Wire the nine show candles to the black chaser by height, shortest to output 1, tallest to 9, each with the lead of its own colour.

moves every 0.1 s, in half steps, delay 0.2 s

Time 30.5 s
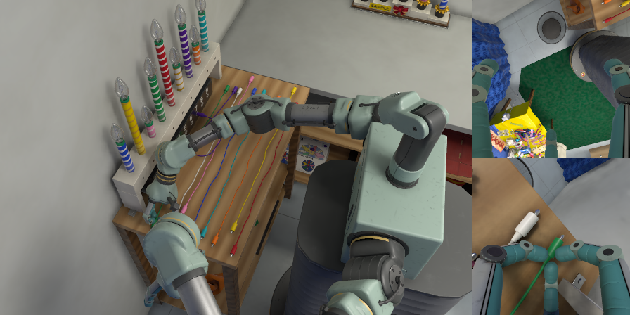C555 R430824421470584454405473513012t500486633i512507632m488507633e513759470 L470736333500600500528500596142t500582647i571459647m429459647e506695276

Rt500502498i498498499m502498498
Rt500505496i494496497m505497496
hold
Ri494497498m504497497
hold
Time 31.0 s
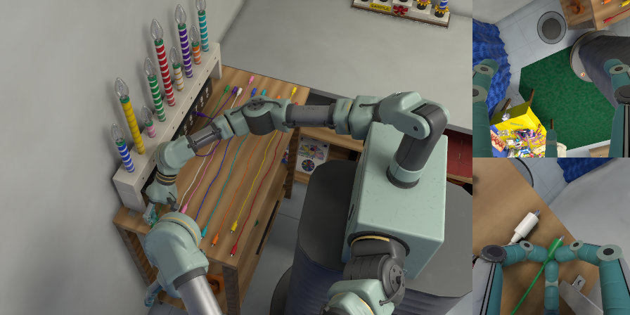C555 R430824420470584454405473513010t500486633i512507631m491506632e512760469 L470736333500600500528500596142t500582647i571459647m429459647e506695276

hold
R506494502500502500500e497484508
R512480500500506500500e502476523
R527460503499520502500e510454559
R546442503498532503500i496498499m505496496e522436585
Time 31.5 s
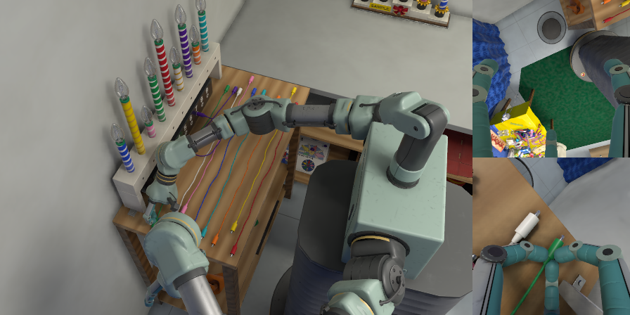C555 R430824420470584454405473513008t500487633i510506631m491507633e512759470 L470736333500600500528500596142t500582647i571459647m429459647e506695276

R570434516497544505500t500504498i497498499m505496496
R596438532494550506500t500505498i497499499m506495496
R612444551492552505500t500505497i497498498m506495495e568442621
R621454574491552504500t500506497i497498498m507495495e588474624
R621462597492552505500i496498497m507494494
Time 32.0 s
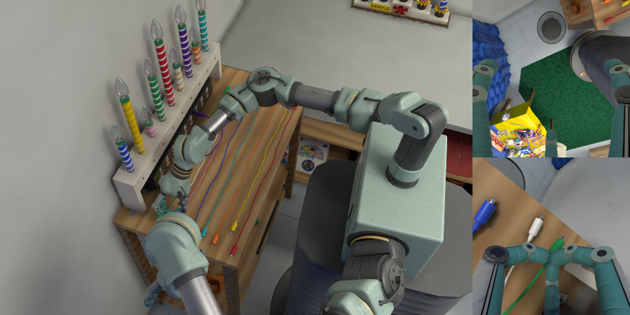C555 R440814424457582463411470535002t500490632i506503629m492506632e517747485 L470735333500600500528500596142t500582647i571459647m429459647e506695276

R613472621494552506500t500507496i495497497m509493493
R605480634496550507500t500508495i494497496m510492492
R594490644496546507500i493496496
R582498651496544507500
R570504655497544505500t500506496i496498498m508494494
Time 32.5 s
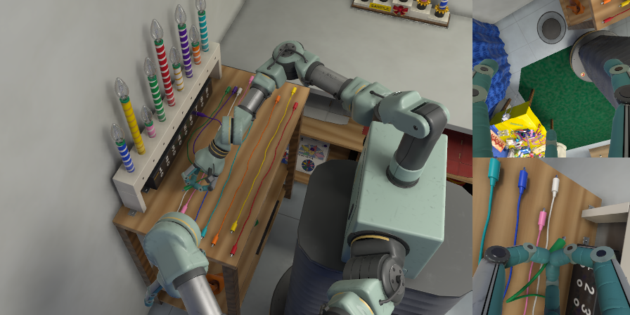C555 R461807445444579476429469564001t500490632i505503629m492507633e536744509 L470735333500600500528500596142t500582647i571459647m429459647e506695276

R561512659498544506500e620502561
R549518663498546506500e609504548
R536524664500550507500e595506536
R519532665500556507500e571510523
R501538659502560508500
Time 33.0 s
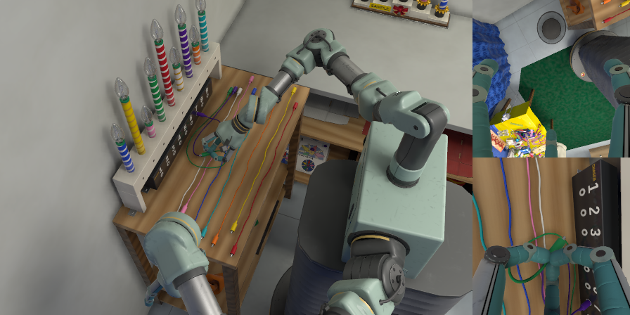C555 R473808476436576493453468582001t500490633i505503630m492506633e560746523 L470735333500600500528500596142t500582647i571459647m429459647e506695276

R480544636502564508500
R462544609502562508500
R454538573503548507500t500507496i495497497m508493493
R457530546502530504500t500508495i494497496m509493492
R471518524i493496495m511492491
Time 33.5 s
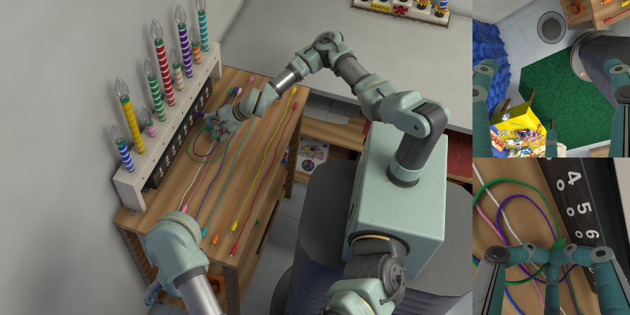C555 R471816504435573519490466594001t500490633i505503630m492506633e568750525 L470735333500600500528500596142t500582647i571459647m429459647e506695276

Rt500507496i496497498m508493494
hold
Ri496497497
Rt500507495i495497497m509493493
hold
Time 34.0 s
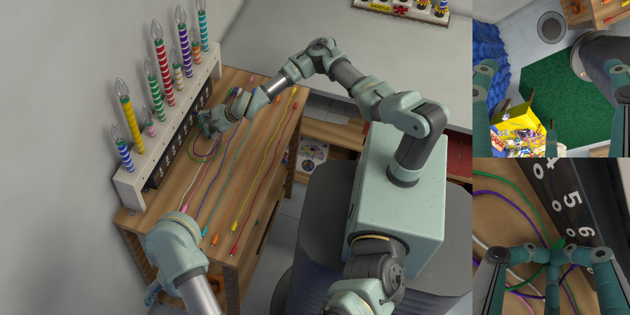C555 R466819508436572526499466594001t500491633i505503631m492506634e563753523 L470735333500600500528500596142t500582647i571459647m429459647e506695276

hold
hold
R499500497
hold
hold
hold
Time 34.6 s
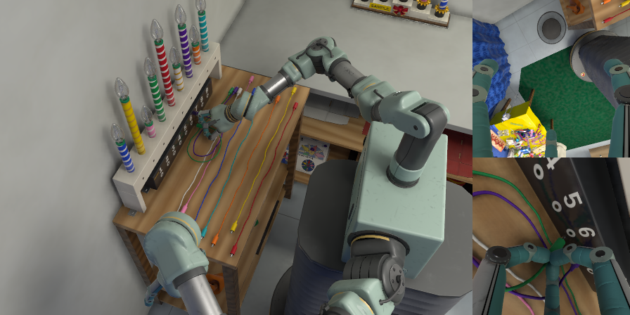C555 R466819508436572526499465594001t500491633i505503631m492506634e563754523 L470735333500600500528500596142t500582647i571459647m429459647e506695276

R500500500501502503500
R496500502503508507500
R491500504504516512500
R485500505e487528487
R481500507
R479500511
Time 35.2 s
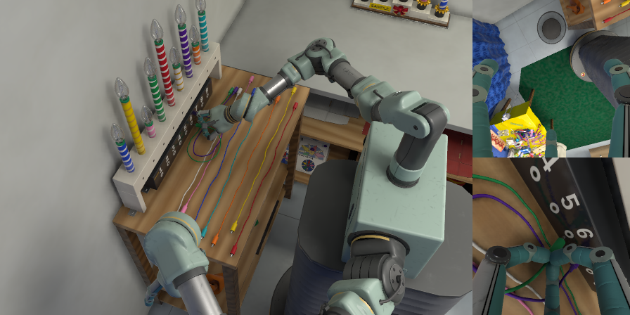C555 R465818508435570529503465593001t500491633i505503631m492506634e562755522 L470735333500600500528500596142t500582647i571459647m429459647e506695276

R476500511
R475498513t500508495i495497496
R472496515t500509494i494496495m511492491
R474496515502502501500i493496495
Rt500510494m513492490
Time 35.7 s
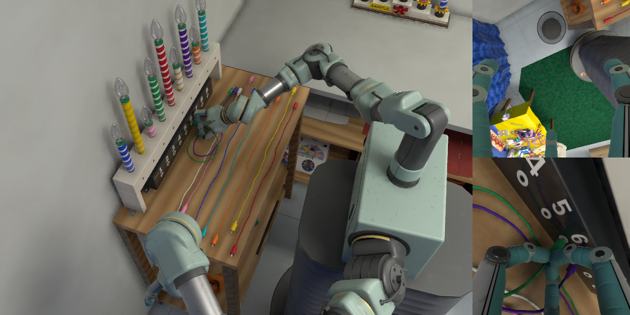C555 R462819510435569531507464593001t500490633i505503630m492506634e560758521 L470735333500600500528500596142t500582647i571459647m429459647e506695276

Rt500510494i493496495
hold
hold
R494498506t500509495i494497496m511493491
R503500499t500502497i501500499m504497495
R507500497499500502500t500495499i508504502m496501498
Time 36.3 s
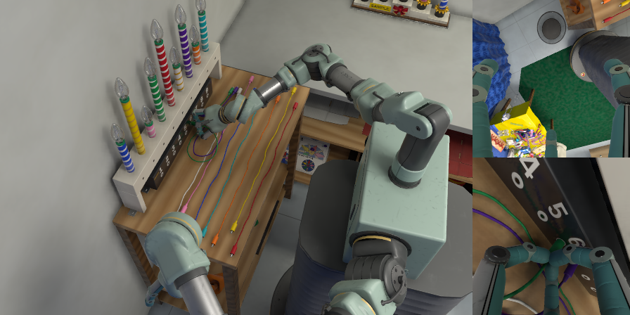C555 R460818510435569532507464593001t500490633i505503630m491506634e559758520 L470735333500600500528500596142t500582647i571459647m429459647e506695276

R510496495t500492500i510506503m494503499
R521484482498492499500t500492501i511507504m493503500
R529468469499482497500t500496501m494503501
R528454440499458494500i503502501m498501501
R520448408498438492500
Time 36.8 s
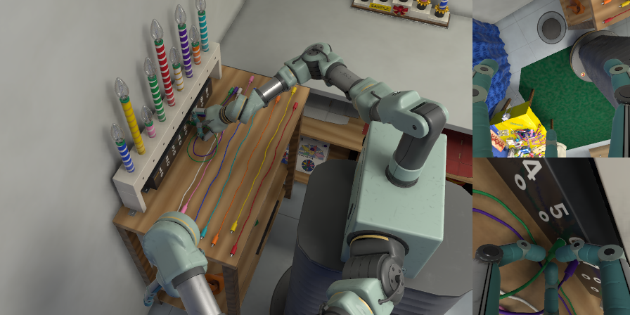C555 R461817509434569531506464593018t500483633i514508632m486508632e560758521 L469736333500600500528500596142t500582647i571459647m429459647e506695276

R503448375499422490500i499499500m501500500e492446509
R489452349499416490500
R474460335500418488500
R465470327500422488500
R456480326502424489500
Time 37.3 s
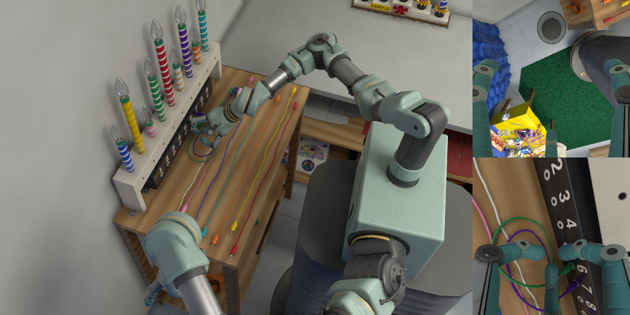C555 R463808488432573501465466587020t500482633i515509633m485509633e563750523 L470735333500600500528500596142t500582647i571459647m429459647e506695276

R452488325504426490500
R446496327505426492500
R443504327505424492500
R441516331507420493500
R441528338508416491500
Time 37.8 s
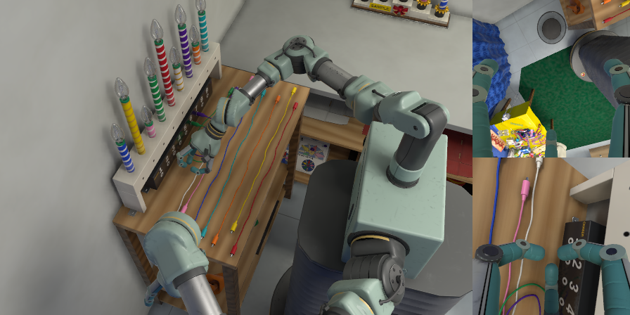C555 R454805454445578471425468558019t500482633i515509633m485509633e544745515 L470735333500600500528500596142t500582647i571459647m429459647e506695276

R447542355509414494500
R455550380509418494500
R471550415507432497500
R485544448504450498500
R497532475
